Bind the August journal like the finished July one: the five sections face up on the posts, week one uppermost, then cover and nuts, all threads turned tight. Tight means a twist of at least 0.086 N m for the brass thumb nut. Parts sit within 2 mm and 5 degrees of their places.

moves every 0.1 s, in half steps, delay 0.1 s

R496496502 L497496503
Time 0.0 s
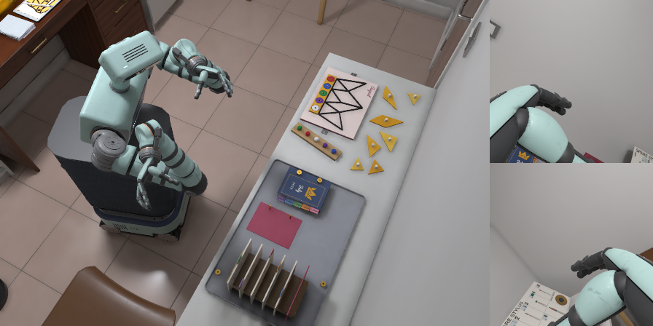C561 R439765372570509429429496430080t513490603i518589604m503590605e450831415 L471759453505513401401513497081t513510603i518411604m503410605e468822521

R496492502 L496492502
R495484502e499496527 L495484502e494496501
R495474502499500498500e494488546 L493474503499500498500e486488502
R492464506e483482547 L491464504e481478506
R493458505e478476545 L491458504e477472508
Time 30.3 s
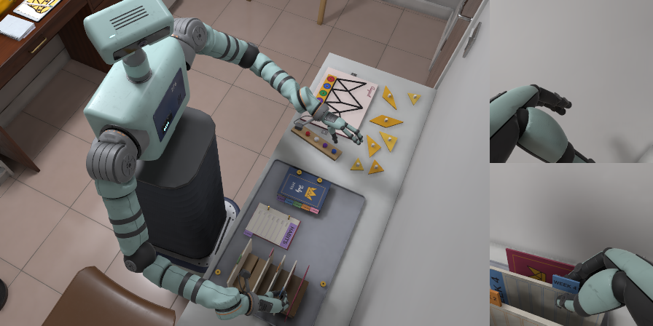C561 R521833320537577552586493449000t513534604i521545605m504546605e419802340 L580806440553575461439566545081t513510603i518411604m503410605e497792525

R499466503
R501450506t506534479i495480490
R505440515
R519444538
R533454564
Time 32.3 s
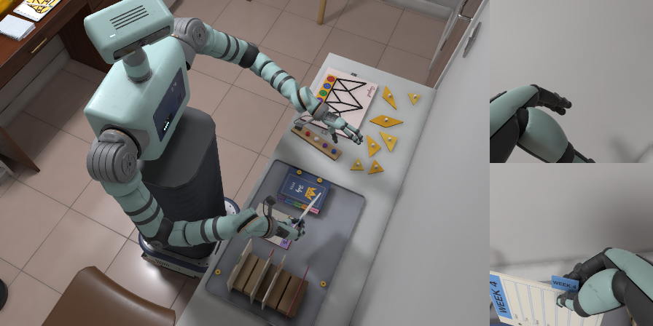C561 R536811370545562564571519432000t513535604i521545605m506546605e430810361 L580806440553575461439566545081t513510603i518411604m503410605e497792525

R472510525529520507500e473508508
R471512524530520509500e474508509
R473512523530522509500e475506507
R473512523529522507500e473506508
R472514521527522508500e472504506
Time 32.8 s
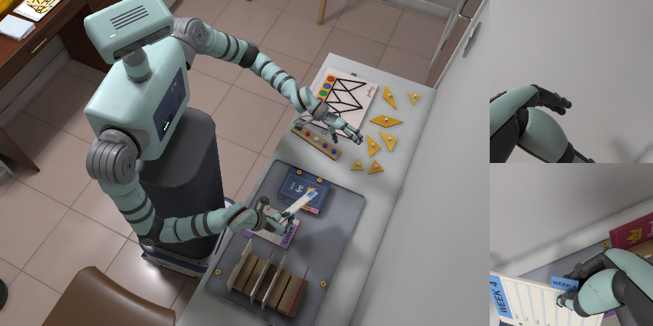C561 R529815376555547569553544428000t513535604i521545605m506546605e422812364 L580806440553575461439566545081t513510603i518411604m503410605e497792525

R471516519528520509500e470504507
R470520515530520509500e469504505
R471522513529522507500e466506513
R471526508529522507500e467504510
R471530504530522509500e467502504
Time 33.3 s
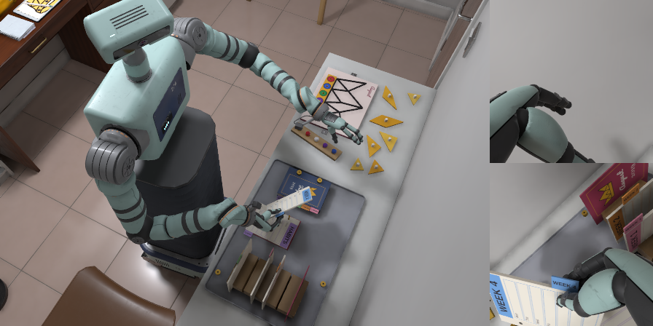C561 R522820381566533567534567434000t513535604i521545605m506546605e413814367 L580806440553575461439566545081t513510603i518411604m503410605e497792525

R470532500530522509500e464504513
R469534498527522508500e466504526
R471536498527522508500e465500520
R470536496529522507500e466498506
R470536496529522507500t507534479m498482489e467498506
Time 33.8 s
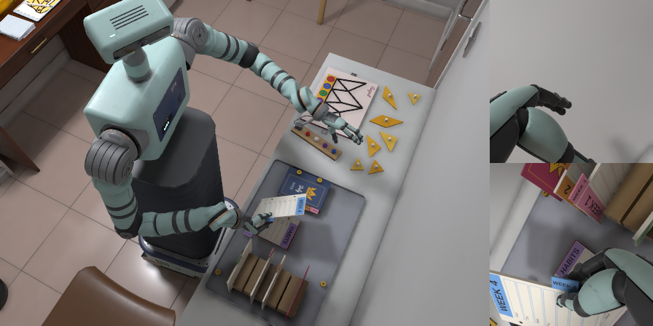C561 R514829382578521559515585449000t513535604i521545605m506546605e403814371 L580806440553575461439566545081t513510603i518411604m503410605e497792525

R470538496529522507500
R472536495530522509500
R478536499528520509500
R485536500527520508500
R489528500524518505500
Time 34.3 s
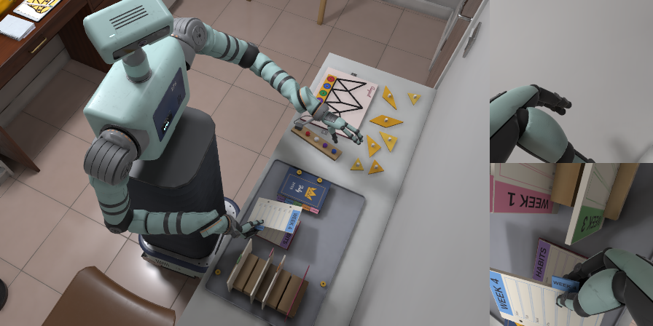C561 R507839380588513546500597474000t513535604i521545606m505546605e395814376 L580806440553575461439566545081t513510603i518411604m503410605e497792525

R494520501517514504500
R498510501508508503500
hold
hold
hold
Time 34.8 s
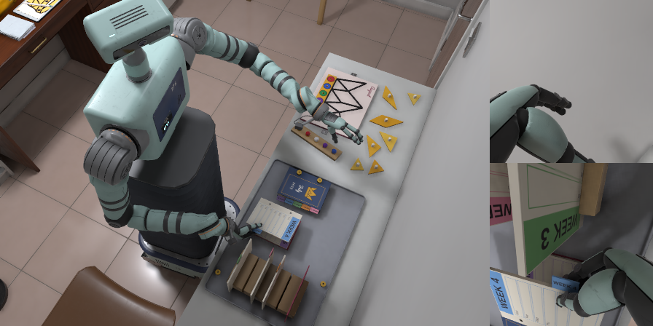C561 R506846380593510536493599490000t513535604i521545605m505546605e395814380 L580806440553575461439566545081t513510603i518411604m503410605e497792525

R497500499504498500500
R497504497508498503500
R498508495511498504500
R498510495511496504500
R497510497
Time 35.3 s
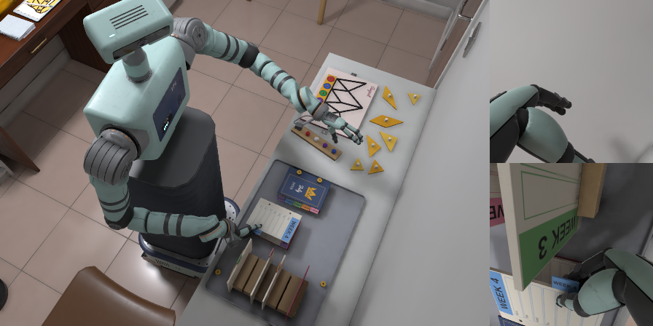C561 R506847380592511538491599495000t513535604i521545605m505546605e395814377 L580806440553575461439566545081t513510603i518411604m503410605e497792525

R497510499
R498508501499500503500
R499506503493500505500i494480489
R499504503485500506500
R500502504480500509500
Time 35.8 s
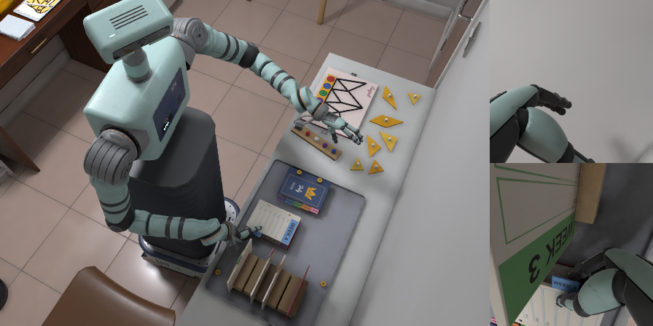C561 R506851379591513539488599495000t513535604i521545606m505546605e396814376 L580806440553575461439566545081t513510603i518411604m503410605e497792525

R502500504481500511500
R501498502486500508500
R501498502491500504500
hold
Rt505533479
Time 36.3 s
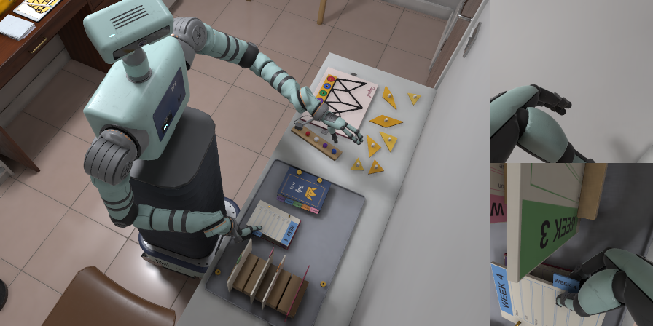C561 R506852380590525537481596481000t514535604i519546606m505545604e399815380 L580806440553575461439566545081t513510603i518411604m503410605e497792525

hold
Rt503526486i497483492m500488493
R498494501500500504500t501510497i499494498m500496498
R498494501498500510500t501500500i500501500m500501500
R498494501494500516500t501499500i501501500
R498494501490500522500t501499500i500502500m501502500
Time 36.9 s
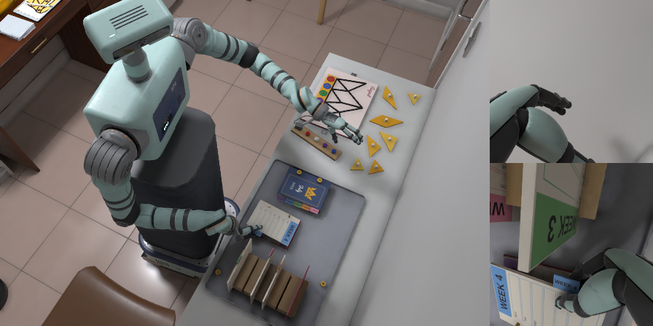C561 R506851380588531536476595479001t513533605i519547606m504546605e400815381 L580806440553575461439566545081t513510603i518411604m503410605e497792525

R498498496488500527500t501498500i500502500m501502500
R497504493487500530500t501494499i500506499m501505499e544502531
R487502486491500524500t500493499i500506499m501508499e529500531
R478498479494500516500t499495500i501504500m501507500
R475494474495500509500
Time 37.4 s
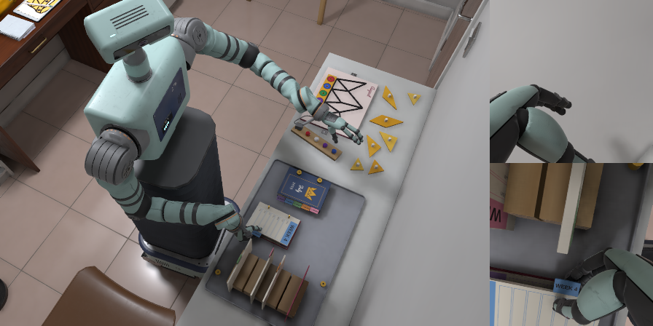C561 R504853378578553532455584470014t513527604i519553605m505554604e408815387 L580806440553575461439566545081t513510603i518411604m503410605e497792525

R475488472495498504500
R481462482491488500500i500499500m500499501
R491436489484480494500m500498500
R496420495481474491500m500497500e497500484
R499412498480470489500e504500479
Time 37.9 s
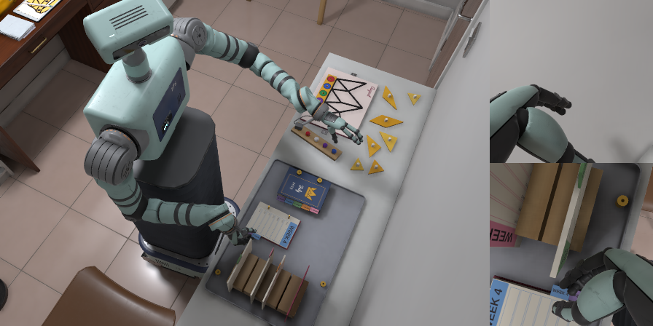C561 R500845373575556534458581460016t513525605i520553606m505555605e406815385 L580806440553575461439566545081t513510603i518411604m503410605e497792525

R500410500479470487500e509500481
R499412498479470487500e513500479
R498422495479470487500
R495434489477470488500
R494450481479470487500
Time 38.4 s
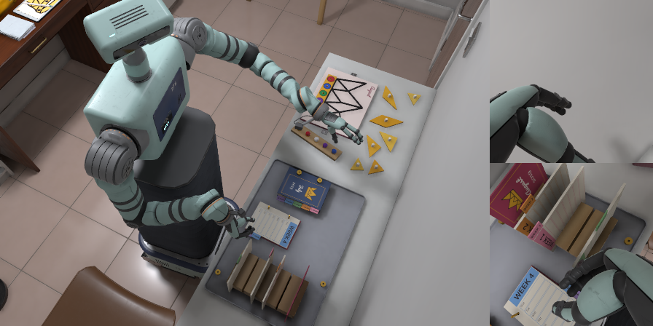C561 R499821372570556544484572433015t513525605i520553606m505553605e408815380 L580806440553575461439566545081t513510603i518411604m503410605e497792525

R491464475480470489500
R486480469480470489500
R483494466479470487500
R481502462479470487500
R482504460479470487500
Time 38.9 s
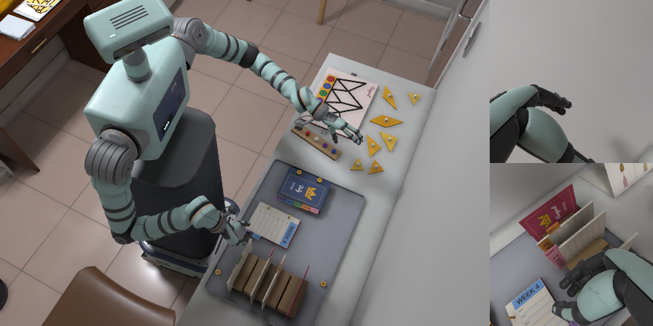C561 R496815364562559551513557419015t513525605i520553606m505553605e402813366 L580806440553575461439566545081t513510603i518411604m503410605e497792525

R482504460479470487500e446470443
R483506462479470487500
R483506462478470490500
R483504462477472488500
R481504462479472487500
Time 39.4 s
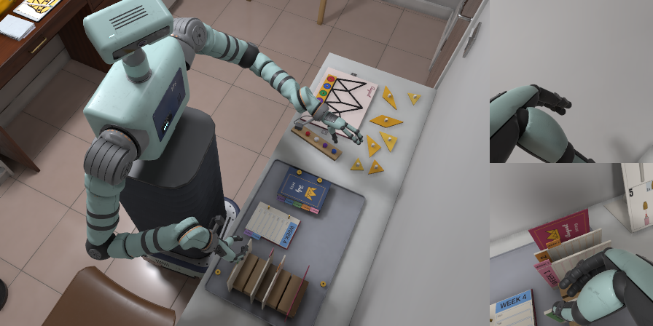C561 R492817353553564556542537417015t513525605i520553606m505553605e389805351 L580806440553575461439566545081t513510603i518411604m503410605e497792525

R481504462479470487500
R483506462479470487500
R484506463480470489500
R482504464478470490500
R482504464477470488500
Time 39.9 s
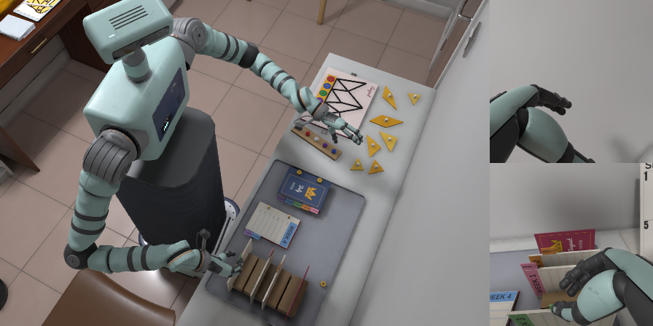C561 R487819343545569557567516428015t513525605i520553606m505553605e379795341 L580806440553575461439566545081t513510603i518411604m503410605e497792524

R482510464479470487500
R482512464479472487500
R483514470481476491500
R486512478486480493500
R493506488491488495500
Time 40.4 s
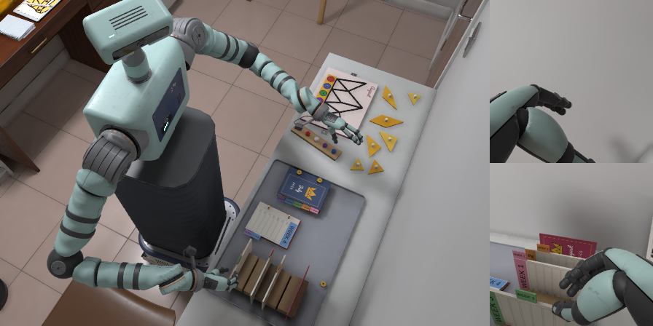C561 R483823333538575554584496446015t513525605i520553606m505553605e374783332 L580806439553575461439566545081t513510603i518411604m503410605e497792524

hold
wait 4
R499498503
hold
R497496503
hold
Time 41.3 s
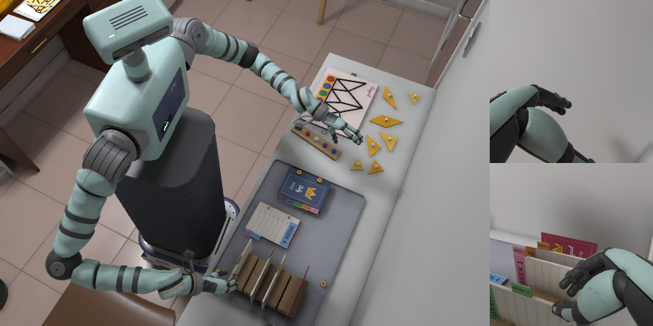C561 R483824332537576553586493449015t513525605i520553606m505553605e374781330 L580806439553575461439566545081t513510603i518411604m503410605e497792524

hold
R502502505
R505510511
R507516516
R509522520498502501500
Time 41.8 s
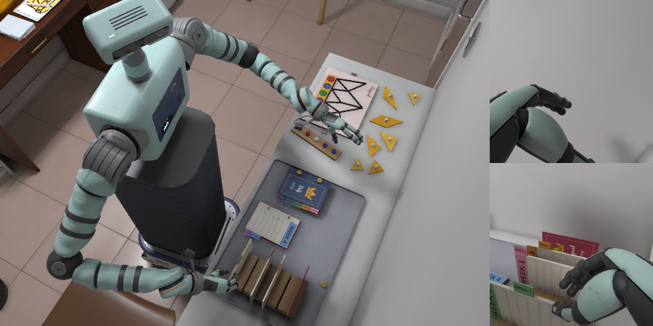C561 R483825333537576553586493449015t513525605i520553606m505553605e375783331 L580806439553575461439566545081t513510603i518411604m503410605e497792524

R509522520
R507520521
R505516515
R504510509
R501504506
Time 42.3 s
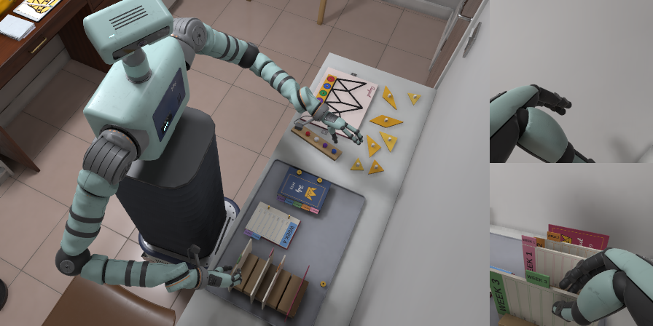C561 R486832338538576552585493448015t513525605i520553606m505553605e377789335 L580806440553575461439566545081t513510603i518411604m503410605e497792524

hold
hold
hold
Rt500503500i500496500m500497500
Rt500506500i500494500m500495500
Ri500494500m500495500
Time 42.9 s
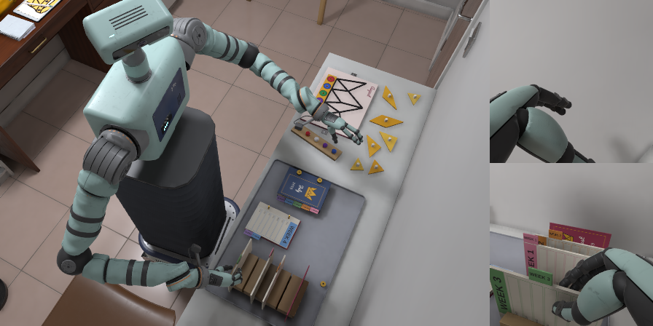C561 R486833339537576552585493449014t513526605i520553606m505553605e377789335 L580806439553575461439566545081t513510603i518411604m503410605e497792525

Rt500506500i500493500m500495500
Rt500505500i500493500m500495500
Rt500505500m500495500
Rt500502499m500498500
Rt502516493i497491496m499494496
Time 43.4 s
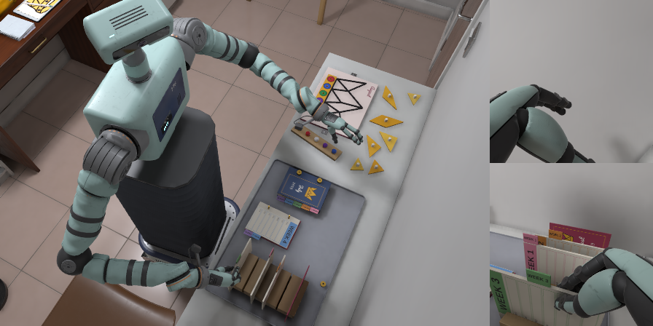C561 R486833339538576552585493448001t513531605i521545606m506546606e377789335 L580806439553575461439566545081t513510603i518411604m503410605e497792524

Rt504530484i495485493m499488492
Rt506538476i494480490m498484489
R498494501i494481490
R499480503i493482490m497486491e498500501
R499466503t505536478i494481490e497494497
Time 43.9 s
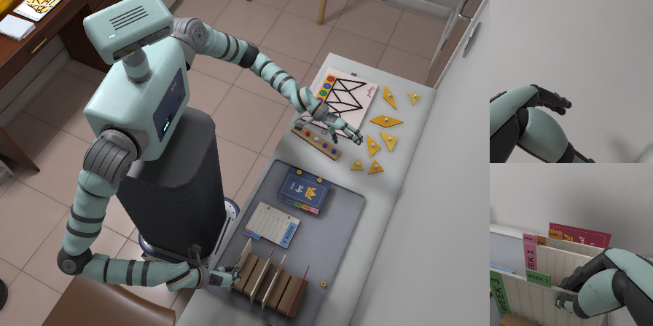C561 R486832339537577552585494448000t513533604i520544606m506544604e377789335 L580806439553575461439566545081t513510603i518411604m503410605e497792525

R501450508502500499500e497490493
R507440516504502500500
R520450541508506503500
R534464568512510503500
R544470585517512504500
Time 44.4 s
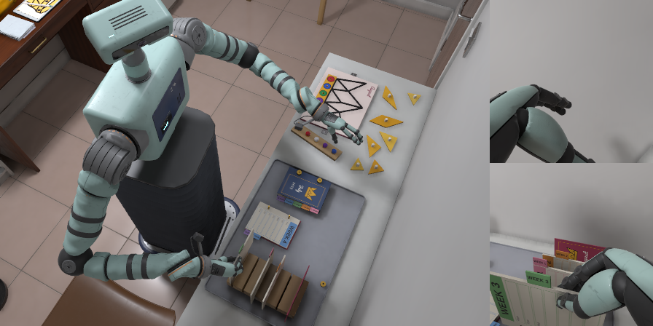C561 R489820345538575554584497445000t512534604i520544606m505545605e378790335 L580806439553575461439566545081t513510603i518411604m503410605e497792524

R546476591519512505500
R545480587519514505500
R540484581520516506500e560554561
R529492561523518507500
R518500542525518507500
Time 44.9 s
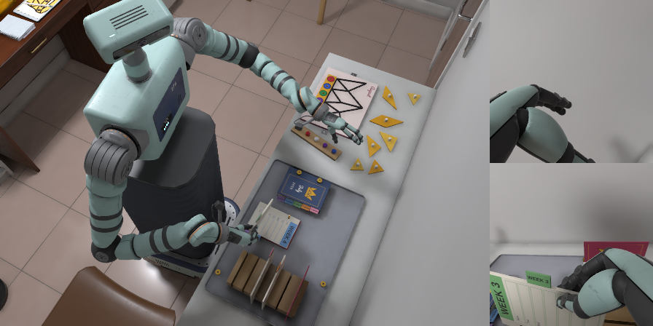C561 R501815368542566562575513435000t512534604i520544606m505545605e393805349 L580806440553575461439566545081t513510603i518411604m503410605e497792524

R509508525527520508500
R500514511528522509500
R498518505530522509500t507535478i494480489m499484490
R498518505530522509500
R500518504528522509500
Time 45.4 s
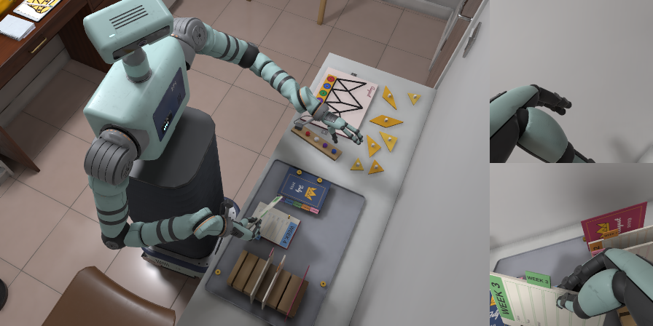C561 R504818373549554568561534428000t512534604i520544606m505545605e397811361 L580806440553575461439566545081t513510603i518411604m503410605e497792525

R500518504528522509500
R498518505530524509500
R499518507530524509500
R499518507528522509500e499502512
R498520505528522509500e496500502
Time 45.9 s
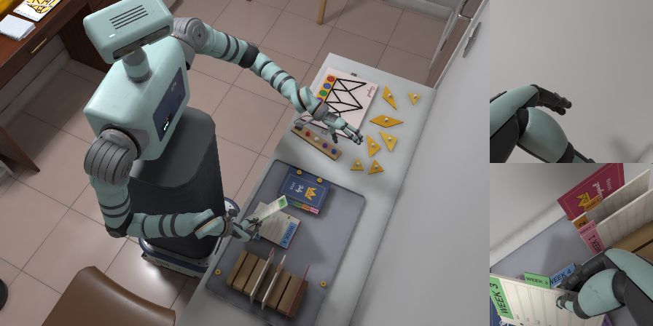C561 R504824375561538569539561431000t512534604i521543606m505545605e397813371 L580806440553575461439566545081t513510603i518411604m503410605e497792524

R498520505528522509500e497502508
R499520507530522509500e496500502
R500522509530522509500e495500498
R498522510528522509500e496498495
R498522510528522509500e496500506
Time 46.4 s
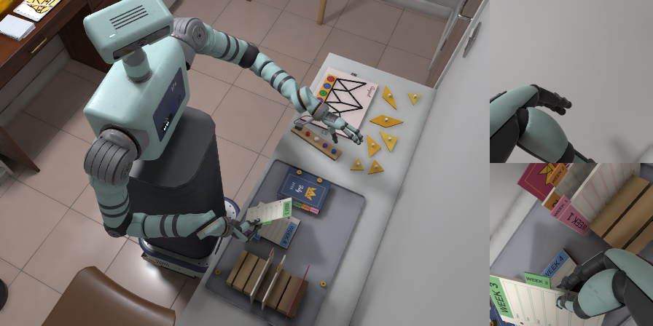C561 R505830377573526564519582445000t512534604i521543606m505545605e396813371 L580806440553575461439566545081t513510603i518411604m503410605e497792525

R499522507530524509500e499500507
R499524507530524509500e499500503
R500524509528522509500e501502513
R500522509528522509500
R500522509530522509500
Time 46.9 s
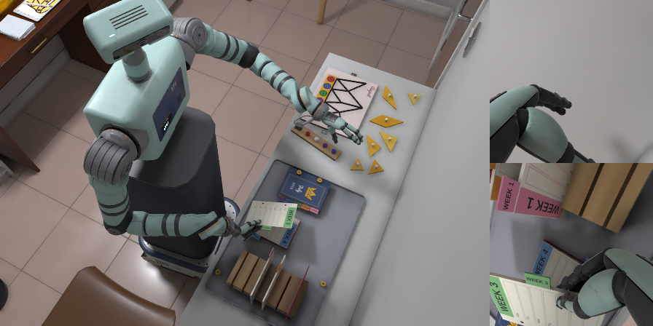C561 R505837379584517552501595468000t512534604i521543606m505545605e395814373 L580806440553575461439566545081t513510603i518411604m503410605e497792524

R500526509530522509500
R498528505527522508500
R497526503523518507500
R496520502518514505500
R498510501
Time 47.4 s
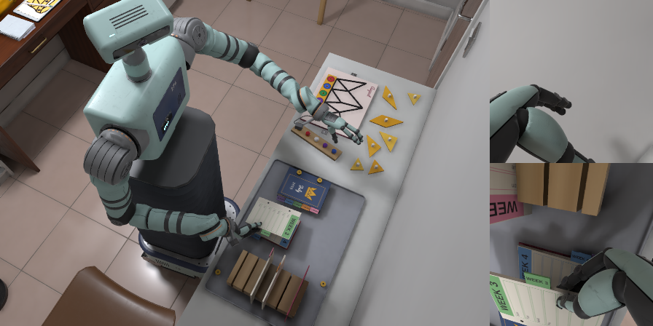C561 R506844380591512540490599492000t512534604i521543606m505545605e396814381 L580806440553575461439566545081t513510603i518411604m503410605e497792524

hold
R497496499500500500500
R497496499
Rt508535478
R497502499503500501500
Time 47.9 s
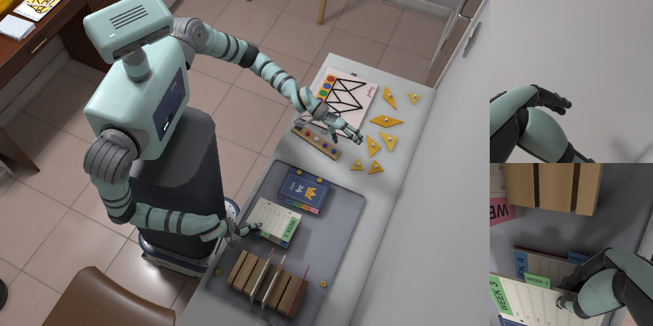C561 R506846380592512537489599496000t512534604i521543606m505545605e396814383 L580806440553575461439566545081t513510603i518411604m503410605e497792524

R499506498507500501500
R499510498509500500500
R497514497507500501500
R497512499
R498510501498500501500
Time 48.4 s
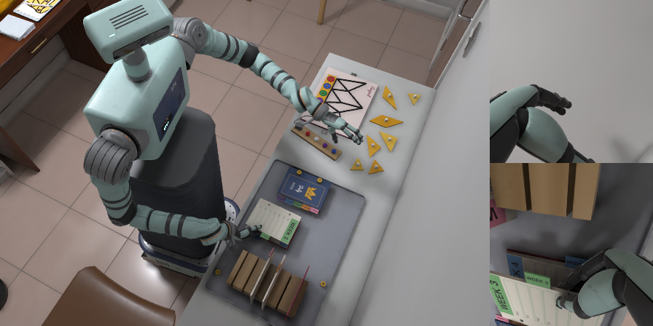C561 R506849379592511538487599502000t512534604i521543606m505545605e397814381 L580806440553575461439566545081t513510603i518411604m503410605e497792524

R499506503489500505500
R499502503482500510500
R499498503481500511500
R499496503484500509500
R501496502491500504500
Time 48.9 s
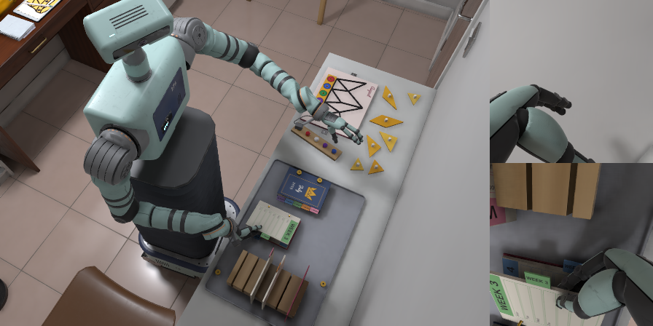C561 R506851380591522536481598489000t512534604i521543606m505545605e399815384 L580806440553575461439566545081t513510603i518411604m503410605e497792524

R500496500
hold
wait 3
R497498497
hold
hold
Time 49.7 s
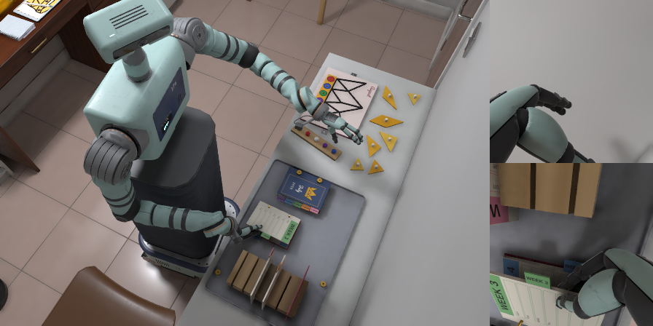C561 R506851380590524535480597487000t512534604i521543606m505545605e399815385 L580806440553575461439566545081t513510603i518411604m503410605e497792524

hold
R497494499498500505500t504520492i497490496m499492496
R497492499496500511500t500501500i500499500m500499500
R500494500494500516500t500499500i500501500m500501500
R499494498492500521500t500499500i500501500m500501500
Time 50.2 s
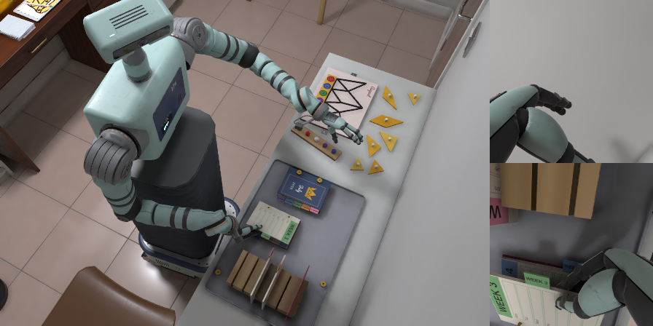C561 R506850380589530535474595485001t512532605i522544606m506546605e400815385 L580806440553575461439566545081t513510603i518411604m503410605e497792524

R497498497491500528500t500499499i500502499m500502499
R496502495488500532500t500498499i500503499m500502499e549500533
R488502488490500526500t501494500i501511500m500507500e540498541
R483498481491500519500i499510499m500507500e524498524
R483484472491496510500t501496500i499506500e508500494
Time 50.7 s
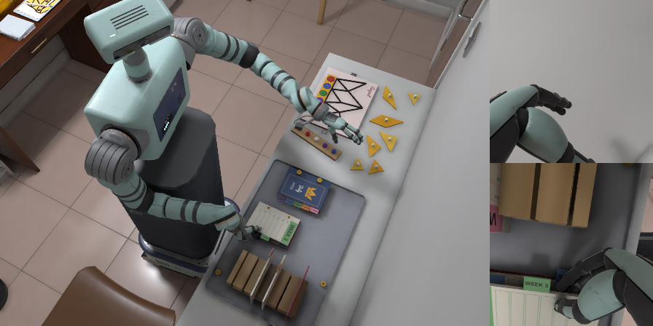C561 R504852378579553531452585476011t512527604i522551605m506552605e410815391 L580806440553575461439566545081t513510603i518411604m503410605e497792525

R487470464488488503500t500499500i498500500m500503500e499502468
R495452459485480496500m500500501e496504451
R501438454481474491500m500498500e499502444
R508432453479470487500m500498500e502500434
R509432455479470487500e504496435
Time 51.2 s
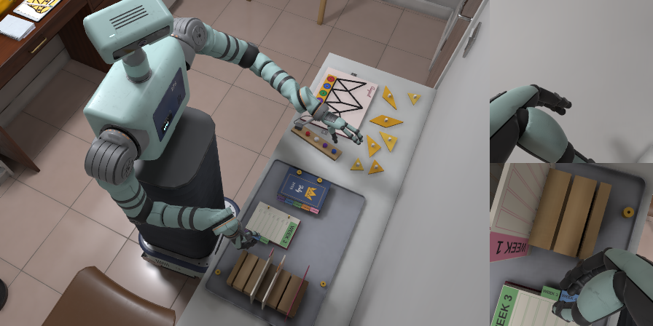C561 R503840367574557536460580456016t513525604i520553605m506554605e411816383 L580806440553575461439566545081t513510603i518411604m503410605e497792525

R507434456477470488500e505494441
R507436456477470488500
R507444456479470487500
R506456458479470487500e501490458
R506468460479472487500
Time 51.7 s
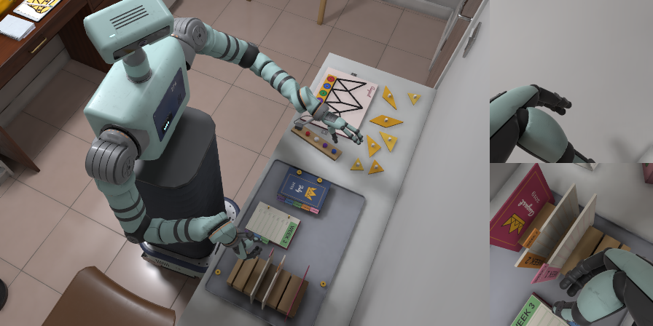C561 R505824355569557545485572432015t513525605i520553605m506554605e412814366 L580806440553575461439566545081t513510603i518411604m503410605e497792525

R506476464479472487500
R504486465479470487500
R504494465479470487500
R503496466480472489500
R503496468477472488500
